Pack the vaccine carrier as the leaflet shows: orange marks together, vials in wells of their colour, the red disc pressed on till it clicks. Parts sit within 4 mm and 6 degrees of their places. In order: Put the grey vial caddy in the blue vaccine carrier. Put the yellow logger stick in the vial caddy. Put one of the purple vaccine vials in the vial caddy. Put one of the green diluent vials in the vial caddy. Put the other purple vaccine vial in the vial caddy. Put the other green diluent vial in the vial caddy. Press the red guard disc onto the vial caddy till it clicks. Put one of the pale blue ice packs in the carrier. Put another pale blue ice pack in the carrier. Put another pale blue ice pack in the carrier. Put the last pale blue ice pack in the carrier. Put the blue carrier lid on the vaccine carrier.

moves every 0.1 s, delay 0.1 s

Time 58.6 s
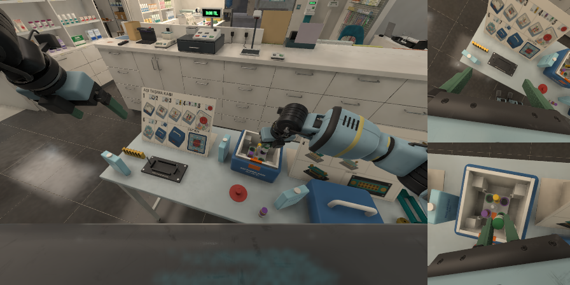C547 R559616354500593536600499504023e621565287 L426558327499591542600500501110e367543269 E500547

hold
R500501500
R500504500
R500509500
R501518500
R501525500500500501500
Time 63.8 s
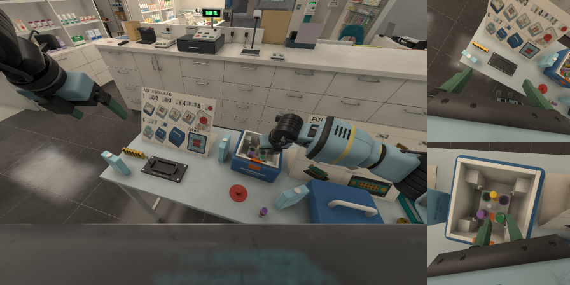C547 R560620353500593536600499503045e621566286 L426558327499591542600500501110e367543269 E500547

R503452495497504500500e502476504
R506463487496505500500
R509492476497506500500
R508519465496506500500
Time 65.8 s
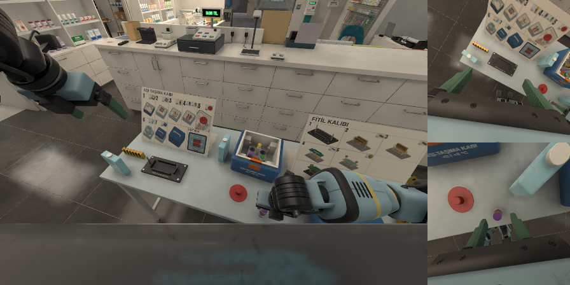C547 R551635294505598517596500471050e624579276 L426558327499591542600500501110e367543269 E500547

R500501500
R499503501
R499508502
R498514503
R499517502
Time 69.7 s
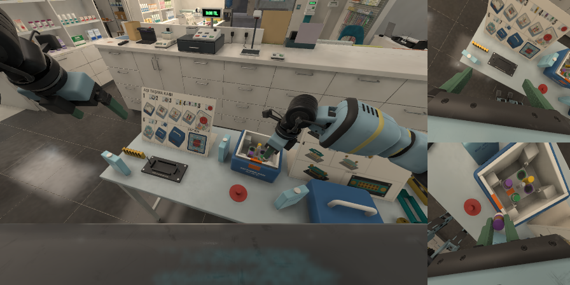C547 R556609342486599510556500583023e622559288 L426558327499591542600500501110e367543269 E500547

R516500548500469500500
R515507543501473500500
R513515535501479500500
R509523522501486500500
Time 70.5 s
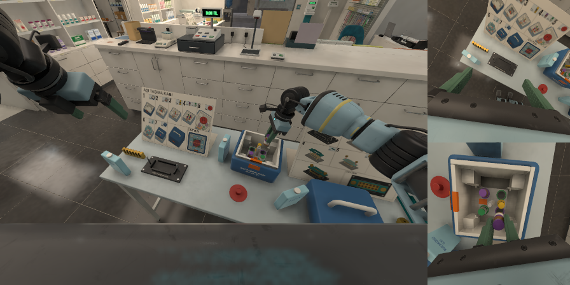C547 R564621366483598502505499600023e609564296 L426558327499591542600500501110e367543269 E500547

R500526499
R500520499
R500512500
R500505500
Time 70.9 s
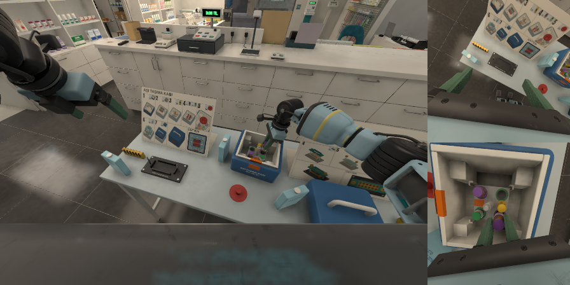C547 R564631366482598501505499600023e607568296 L426558327499591542600500501110e367543269 E500547

hold
hold
hold
R501501500
R501502500500500501500
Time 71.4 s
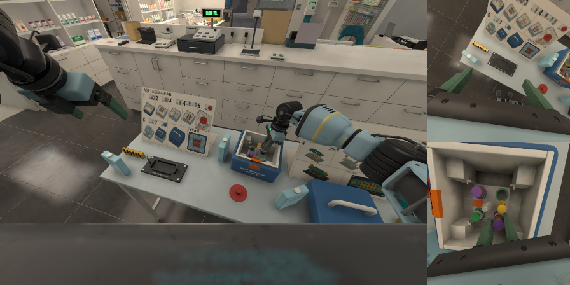C547 R564632366482598502506499600023e607569296 L426558327499591542600500501110e367543269 E500547

R501503500
R501504500501500501500
R500505500
R500505500500500501500
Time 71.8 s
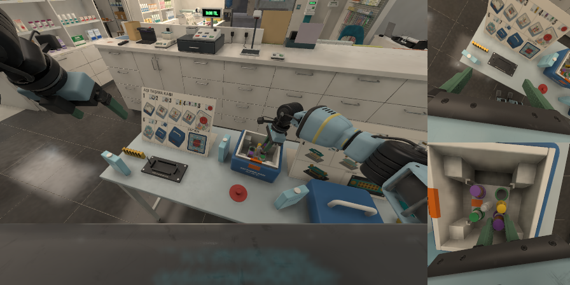C547 R564634366481598502506499600023e608570295 L426558327499591542600500501110e367543269 E500547

R500505500
R500506500
R500506500
R500506500
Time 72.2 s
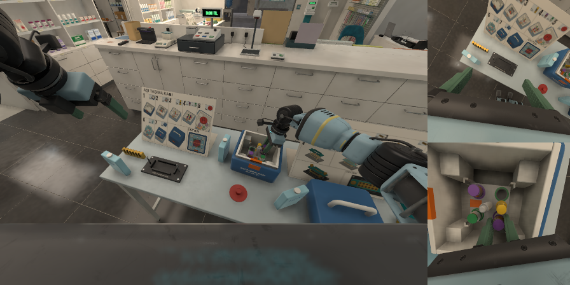C547 R564637366480598502506499600023e607571295 L426558327499591542600500501110e367543269 E500547

R500505500
R500505500
R500506500
R500506500
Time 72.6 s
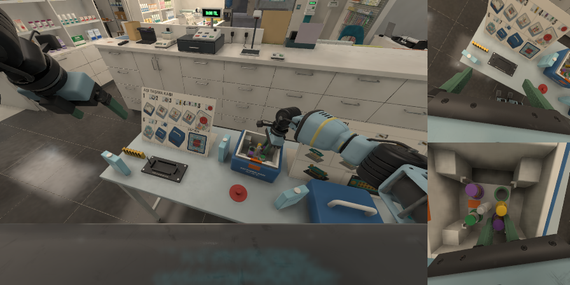C547 R564639366480598502506499600023e606572295 L426558327499591542600500501110e367543269 E500547

R500505500
R500504500
hold
R500504500
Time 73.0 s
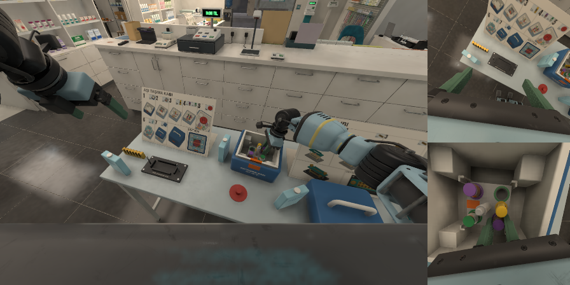C547 R564640366480598502506499600023e606572296 L426558327499591542600500501110e367543269 E500547

hold
R500500500
hold
hold
hold
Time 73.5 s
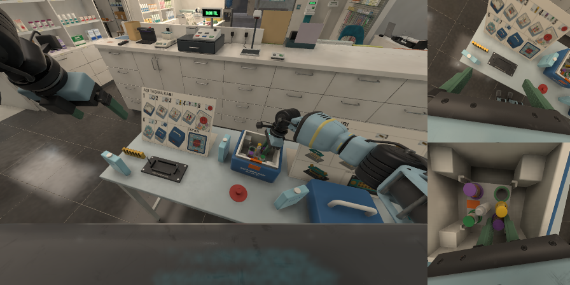C547 R564640366480598502506499600023e606572295 L426558327499591542600500501110e367543269 E500547

hold
hold
R500501500500500500510
R500501500500499500509
hold
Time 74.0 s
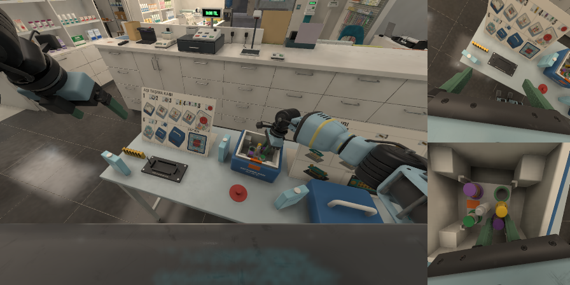C547 R564640366480598502505499600032e606572295 L426558327499591542600500501110e367543269 E500547

hold
R500499500
R500496500
R500491500
R500481500
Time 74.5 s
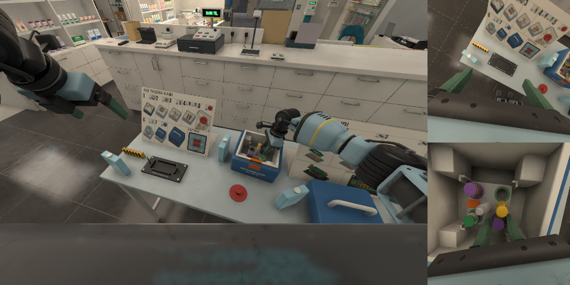C547 R564639366480598502505499600032e607571295 L426558327499591542600500501110e367543269 E500547

R500472500
R501466500500502500500
R502464498500503500518
R508464491500507501500
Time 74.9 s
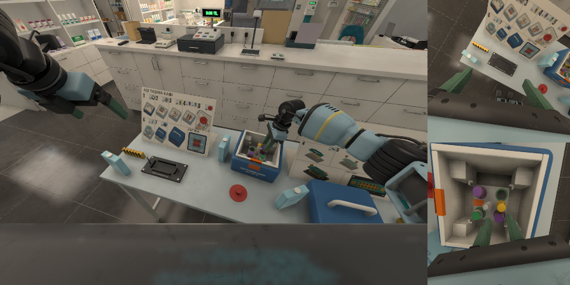C547 R565626366480598503507498600034e610565295 L426558327500591542600500501110e367543269 E500547

R515464481500512501500
R522468472500515501500
R525474467500517502500
R526480467500518502500
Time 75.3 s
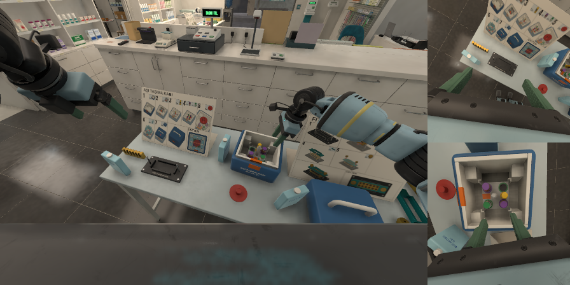C547 R572611356480598507525498597050e625560284 L426558327500591542600500501110e367543269 E500547

R526484468500518502500
R525486469499518502500
R525488469499518502500
R525489471500518501500
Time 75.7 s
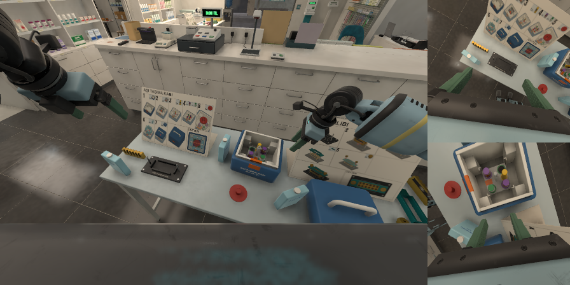C547 R583604342480597513551499586050e638556268 L426558327500591542600500501110e367543269 E500547

R526489473501518501500
R527489475501518501500
R527489478500518501500
R528489480500518501500
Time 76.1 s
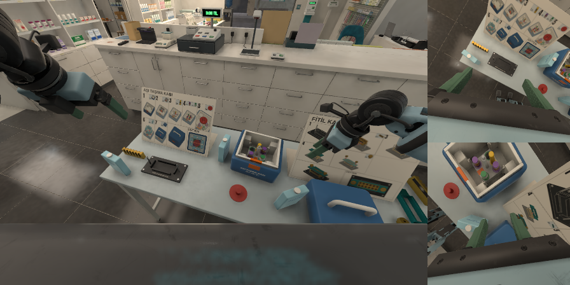C547 R595599331483596520573499568050e645551252 L426558327500591542600500501110e367543269 E500547

R529490480501518501500
R530490481501518501500
R531490483501518501500
R532491485501518501500
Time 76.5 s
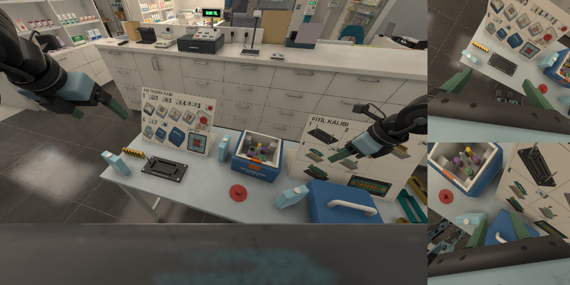C547 R608594322488596525589499546050e648546237 L426558327500591542600500501110e367543269 E500547

R532491486501518500500
R533491487501518500500
R534490488502518500500
R535490489502518500500
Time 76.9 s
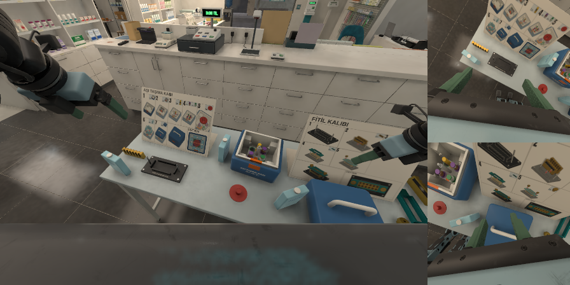C547 R623590316495595530598500519050e649541225 L426558327500591542600500501110e367543269 E500547

R536491490501518500500e499498480
R537491491501518500500e498498485
R538491492501518500500e498495487
R539492492501518500500e498496488
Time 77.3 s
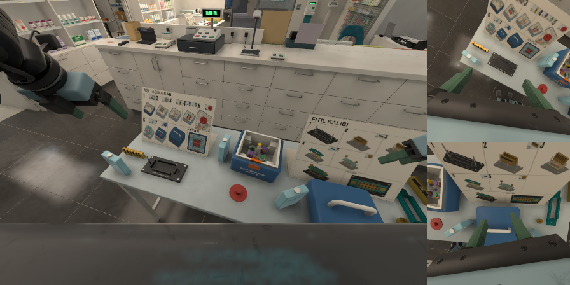C547 R639586311503595532600500491050e648539217 L426558327500591542600500501110e367543269 E500547

R540489493502518499500e499498489
R541492492501518499500
R543489492502518499500
R545491492501518499500
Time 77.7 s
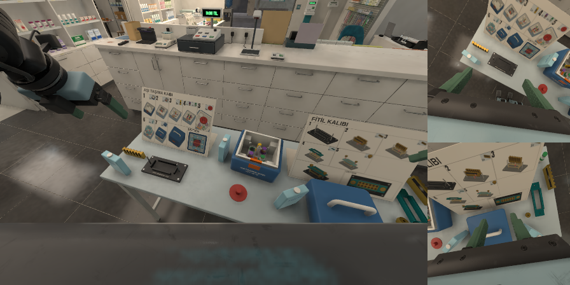C547 R657582309512594533593500464050e648539215 L426558328499591542600500501110e367543269 E500547

R548489491501518499500
R548489491501517499500
R548489491501515498500
R538491493501512499500
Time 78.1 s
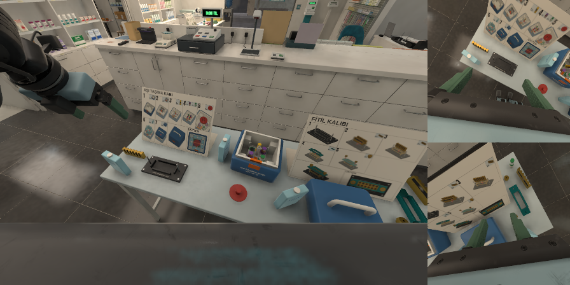C547 R678577305521593530581501441050e648538216 L426559328500591542600500501110e367543269 E500547

R525494496500508499500e501505506
R513497498
R504499499500501499500
hold
